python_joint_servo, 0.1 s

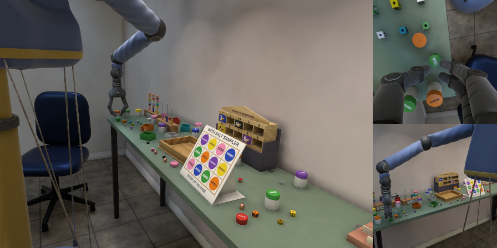R joints 75 -7 -109 70 -69 -9 29, 693 251 52, 0 -1 -100, -75 66 -1, 17, tips 0 -20 177, 15 19 178, -15 19 178. Torso joints 922. Base. Camera -453 -1041 442, 81 53 -26, 55 -83 4
arm.servo_j([1.309, -0.118, -1.910, 1.223, -1.200, -0.153, 0.508])
arm.gripper.move(0.017)
arm.move_thumb(0.000, -0.020, 0.177)
arm.move_index(0.015, 0.019, 0.178)
arm.move_middle(-0.015, 0.019, 0.178)
torso.move(0.922)
base.move(0.000, 0.000, 0.000)

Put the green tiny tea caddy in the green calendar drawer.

arm.servo_j([1.305, -0.111, -1.911, 1.235, -1.198, -0.160, 0.512])
arm.move_thumb(0.000, -0.020, 0.176)
